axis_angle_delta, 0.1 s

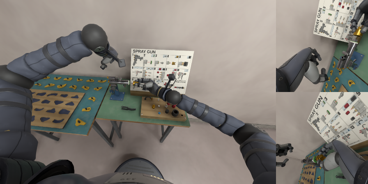R 536 66 1021, -3 100 0, 96 3 -27, 16, tips 15 30 124, 24 60 125, 6 63 126, -10 43 56, -22 42 51. L 548 227 1122, 17 50 -85, -94 33 0, 18, tips 17 -24 106, 17 -70 107, 6 -43 75, -10 -40 66, -22 -39 60. Base. Camera 129 10 1394, 67 8 -74, 12 -99 0

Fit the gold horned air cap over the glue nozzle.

right position: 0.1 0.3 0.1; rotation: -0.93 0.20 0.30 1.7; gripper: 0.1; thumb: 0.1 1.0 -0.3; index: -0.1 -0.5 -0.1; middle: 0.0 -0.7 -0.3; ring: 0.0 0.1 -0.1; little: 0.1 -0.1 0.1
left position: 0.0 0.0 0.0; gripper: 1.7; thumb: 0.0 0.0 0.0; index: 0.0 0.0 0.0; middle: 0.0 0.0 0.0; ring: 0.0 0.0 0.0; little: 0.0 0.0 0.0
base: 0.0 0.0 0.0
